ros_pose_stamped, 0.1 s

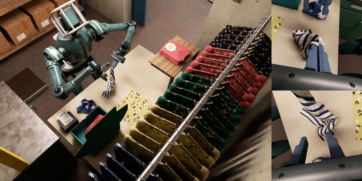R 387 -31 202, 1 26 -97, 100 1 1, 40. L 364 91 208, 1 -76 -65, -100 -2 0, 2. Base. Camera 1176 -590 1501, -34 42 -84, 75 66 3
right_pose: {position: {x: 0.3866, y: -0.0309, z: 0.2025}, orientation: {x: -0.699, y: -0.703, z: -0.097, w: 0.090}}
right_gripper: {position: 0.0399}
left_pose: {position: {x: 0.3645, y: 0.0913, z: 0.2082}, orientation: {x: 0.647, y: -0.637, z: 0.298, w: 0.295}}
left_gripper: {position: 0.0016}
base: {forward: 0.0000, left: 0.0000, turn_left: 0.000}

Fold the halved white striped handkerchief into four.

right_pose: {position: {x: 0.3866, y: -0.0330, z: 0.2034}, orientation: {x: -0.698, y: -0.703, z: -0.100, w: 0.093}}
left_pose: {position: {x: 0.3645, y: 0.0913, z: 0.2102}, orientation: {x: 0.647, y: -0.636, z: 0.298, w: 0.295}}
left_gripper: {position: 0.0003}
base: {forward: 0.0000, left: -0.0002, turn_left: 0.000}
